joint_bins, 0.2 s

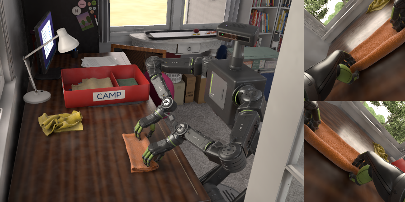R joints 85 32 -117 123 21 -77 108, 446 -82 17, 17 1 -98, 98 5 17, 27, tips 16 31 122, 21 72 125, 4 74 124, -13 73 122, -28 76 109. L joints 65 47 -93 123 16 -70 82, 461 122 17, 18 -3 -98, -97 14 -18, 23, tips 16 -34 121, 21 -71 125, 4 -73 124, -13 -72 122, -27 -74 109. Torso joints 350. Base. Camera 849 1268 956, -27 -85 -45, -96 28 5

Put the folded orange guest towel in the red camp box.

128 128 128 128 128 128 128 118 128 128 127 128 129 128 128 128 128 128 129 128 128 128 128 128 128 128 128 128 128 128 62 127 131 129 128 127 128 128 128 128 128 131 128 128 130 128 128 128 128 128
